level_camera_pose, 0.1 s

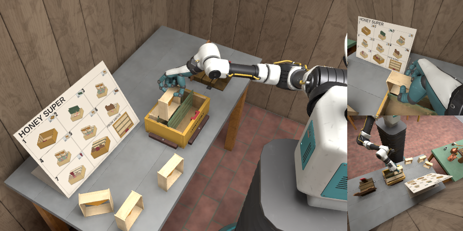R -16 948 921, -26 87 -43, -87 -1 49, 20, tips 17 22 107, 17 69 108, 7 44 63, -10 43 56, -22 42 51. Base. Camera 1163, 0 76 65, 100 0 0
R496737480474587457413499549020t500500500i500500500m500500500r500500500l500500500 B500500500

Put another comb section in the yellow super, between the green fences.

R496739481473587458413498550004t500505497i501493497r500499500l501500500
